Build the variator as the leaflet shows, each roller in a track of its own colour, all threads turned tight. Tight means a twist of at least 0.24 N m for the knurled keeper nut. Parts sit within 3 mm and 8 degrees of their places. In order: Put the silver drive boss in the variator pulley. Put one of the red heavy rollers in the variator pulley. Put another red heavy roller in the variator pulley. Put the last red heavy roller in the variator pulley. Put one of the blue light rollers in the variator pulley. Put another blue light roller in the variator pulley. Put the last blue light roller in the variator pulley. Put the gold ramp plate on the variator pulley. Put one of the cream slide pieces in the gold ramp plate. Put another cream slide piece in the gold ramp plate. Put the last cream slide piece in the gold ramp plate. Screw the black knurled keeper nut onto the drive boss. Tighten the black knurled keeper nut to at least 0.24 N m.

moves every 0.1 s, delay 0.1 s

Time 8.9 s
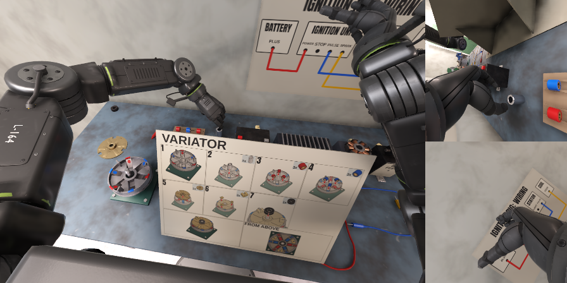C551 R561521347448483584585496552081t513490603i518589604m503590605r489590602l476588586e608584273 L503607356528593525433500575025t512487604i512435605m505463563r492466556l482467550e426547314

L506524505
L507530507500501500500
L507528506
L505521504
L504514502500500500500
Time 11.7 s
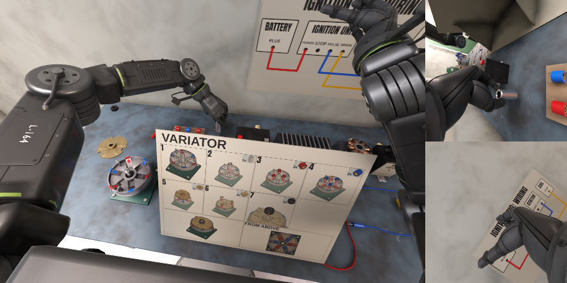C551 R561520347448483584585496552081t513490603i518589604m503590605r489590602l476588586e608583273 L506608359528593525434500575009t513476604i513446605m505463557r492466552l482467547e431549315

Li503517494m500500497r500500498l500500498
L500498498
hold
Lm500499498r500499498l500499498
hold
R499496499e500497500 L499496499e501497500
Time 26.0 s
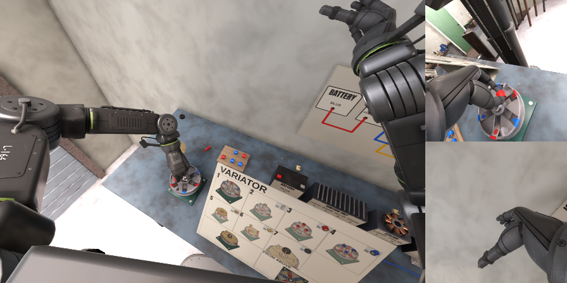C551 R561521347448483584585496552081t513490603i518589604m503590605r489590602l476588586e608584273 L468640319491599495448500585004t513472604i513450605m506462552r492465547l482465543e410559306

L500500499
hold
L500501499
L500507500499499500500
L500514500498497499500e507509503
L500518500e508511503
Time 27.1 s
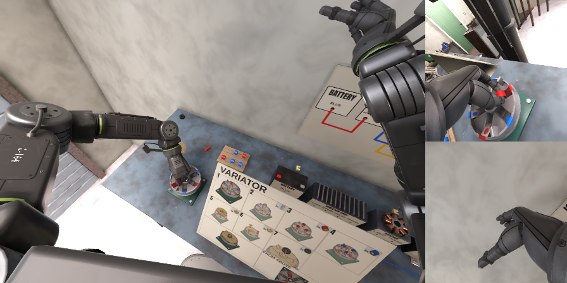C551 R561521347448483584585496552081t513490603i518589604m503590605r489590602l476588586e608584273 L468648319492599492446502584003t513472604i513450605m506462552r492465547l482465543e413563307

L500501499
hold
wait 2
L500499499t501494498i501506498
L500498499t500501500i500501500
Li500499500
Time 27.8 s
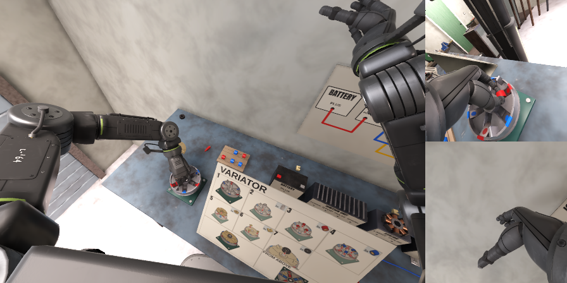C551 R561521347448483584585496552081t513490603i518589604m503590605r489590602l476588586e608584273 L468648319492599493446502584004t513472604i513449605m506462552r492465547l482465543e413564307

Lt500501500i500498500
Lt500502500i500498500
L499497499t500503500i500497500
L499487499t500505500i500495500m500501504r500500502l500500501
L501474500501499500500m500501505r500501503l500502504
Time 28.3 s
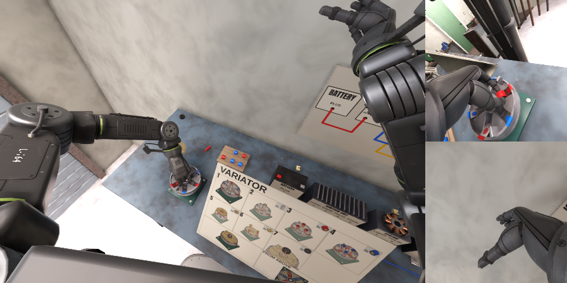C551 R561521347448483584585496552081t513490603i518589604m503590605r489590602l476588586e608584273 L468648319492599493446502584009t513476604i513446605m506462552r492465547l482465543e413563307

L511461507504496498500m500500505r500503504l500501503
L523455515508492496500m499500505r500501505e496476501
L538459526512486493500m499500505l500500501e503480504
L548468533515482490500r500499503l500500501e508485506
L556481538517479488500i499500500m500500502r500500502l500500501e514494508
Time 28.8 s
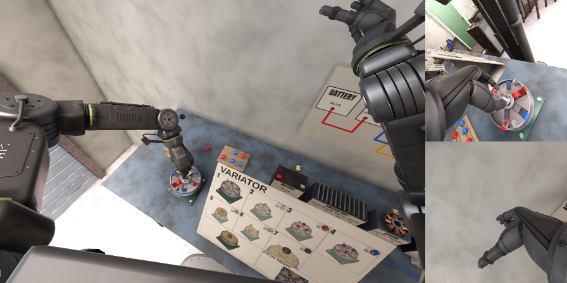C551 R561521347448483584585496552081t513490603i518589604m503590605r489590602l476588586e609584273 L474635324496600499440498580014t513479604i513442605m505464560r492466553l482466546e411557307

L559493541518479486500m500500501l500500501e518502509
L558509541518479485500r500500501l500500501e523513510
L555524539517480484500l501501503e527523510
L550538535515482485500
L543547530513485486500
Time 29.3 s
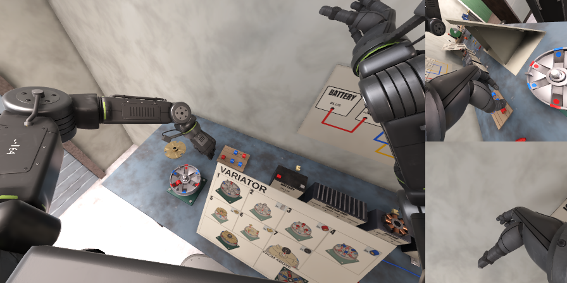C551 R561521347448483584585496552081t513490603i518589604m503590605r489590602l476588586e608584273 L499634342511596524418495557014t513479604i513442605m505464562r492466555l482467549e421560311

L533548524510488489500
L524543519508492492500
L515533513505495495500
L509523508
hold
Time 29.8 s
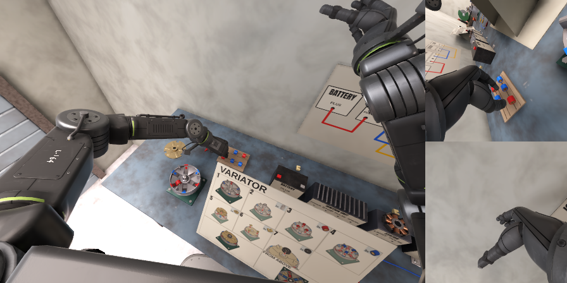C551 R561520347448483584585496552081t513490603i518589604m503590605r489590602l476588586e608583273 L510649351518592536411500546014t513479604i513442605m505464562r492466555l482467550e429573311

L501507501
hold
hold
hold
hold
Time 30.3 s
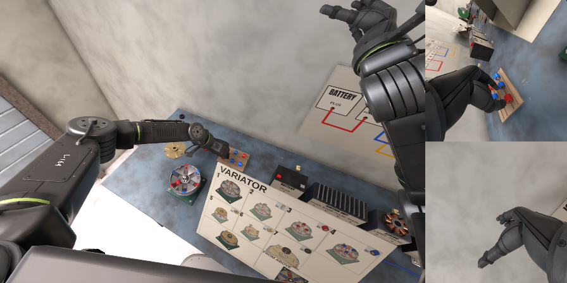C551 R561520347448483584585496552081t513490603i518589604m503590605r489590602l476588586e608583273 L511653352519591537411500545014t513479604i513442605m505464562r492466555l482467550e431576310

L501507501501500500500
L502514504
L503518505
L502516505501499499500
L502512504
L501508502
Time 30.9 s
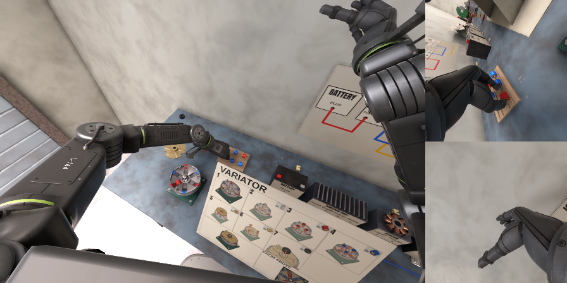C551 R561520347448483584585496552081t513490603i518589604m503590605r489590602l476588586e608583273 L512658354519591538411500545014t513479604i513442605m505464562r492466555l482467550e433581309

L501504501501500500500
hold
hold
hold
L500500499t500498500i500504500
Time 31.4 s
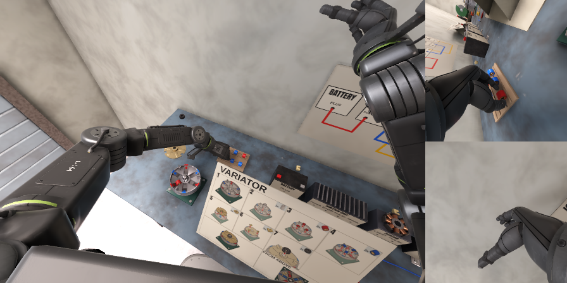C551 R561520347448483584585496552081t513490603i518589604m503590605r489590602l476588586e608583273 L512660355519590539410500545014t513479604i513442605m505464562r492466555l482467550e435583309

L500500500499500500500t499496500i500506500
hold
Lt500496500i501506500
Lt500496500i501506500
L499497499i501506500
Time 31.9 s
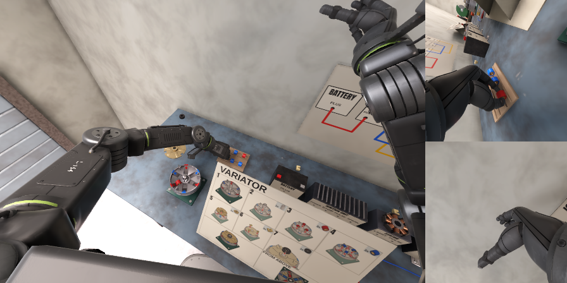C551 R561520347448483584585496552081t513490603i518589604m503590605r489590602l476588586e608583273 L512660355519591538410500545006t512475604i513449606m505464562r492466555l482467550e436583309

L498485498500499500500t500499500i500503499e495486505
L495470496499498500500t501495498i501506497m500500499r500500499l500500499e486473508
L488451491498496500500t501490497i501510496m500500497r500500497l500500498
L479438486496493500500t502487496i502511496l501500498
L469432480494490501500m500500497l501500498e455438501
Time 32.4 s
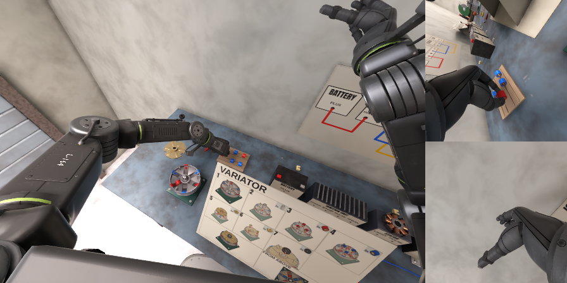C551 R561520347448483584585496552081t513490603i518589604m503590605r489590602l476588586e608583273 L511651354518591538409500542004t513474604i513451605m505463560r492466554l482467549e432576311

L461434473492487501500m500500497r500500498l501500498e452434494
L451448466490483502500r500500498l500500498e452437487
L443465460489479502500i501511496m500500497r500500498l500500498e449448477
L437486457488477502500e446470469
L437504456488477503500m500500498r500500498l500500498e445494463
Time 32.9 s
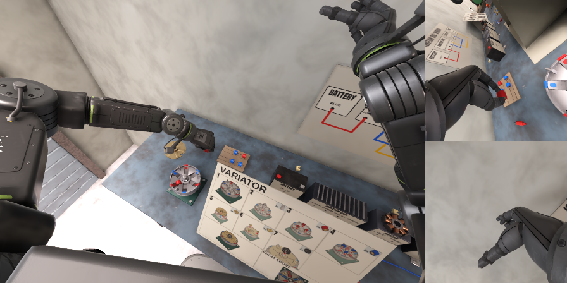C551 R561520347448483583585496552081t513490603i518589604m503590605r489590602l476588586e608584273 L491630341508595530402502519004t513474604i513451605m505463556r492466551l483467546e409549306

Re499501502 L446518461490480503500m500500498r500500498e453514464
L458527470493484503500e466522471
L473526480495490502500
L486522489m500499498r499499499l500499499
hold
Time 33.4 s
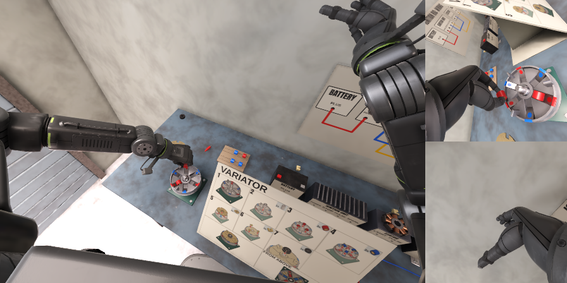C551 R561521347448483584585496552081t513490603i518589604m503590605r489590602l476588586e609584273 L475638330500598521400500498004t513474604i513451605m505463554r492466549l482467544e396555295

L499507497
L500502498
Lt501488496r500499499l500499499
hold
hold
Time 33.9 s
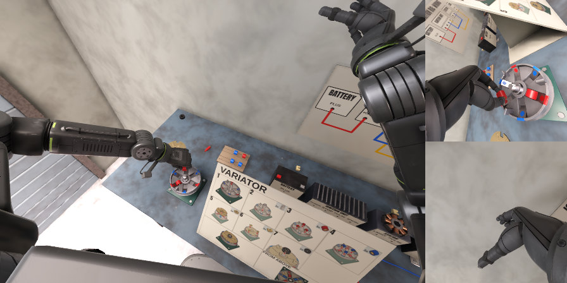C551 R561521347448483584585496552081t513490603i518589604m503590605r489590602l476588586e608584273 L474640330500598520400500498004t513474604i513451605m505462553r491465547l482466543e396556295

hold
hold
hold
L501500499500499500500
hold
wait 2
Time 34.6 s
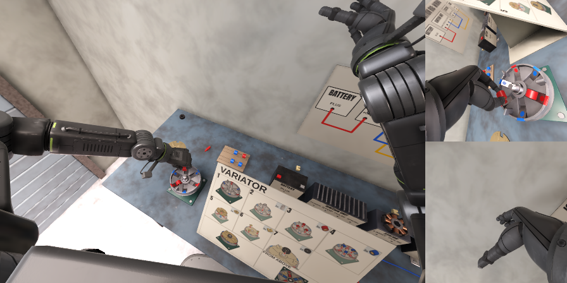C551 R561521347448483584585496552081t513490603i518589604m503590605r489590602l476588586e608584273 L474640330499598520400500497004t513474604i513451605m505462553r491465547l482465543e396556295

hold
L501506498501499499500
L501514499501498498500
L501518499
L500518499
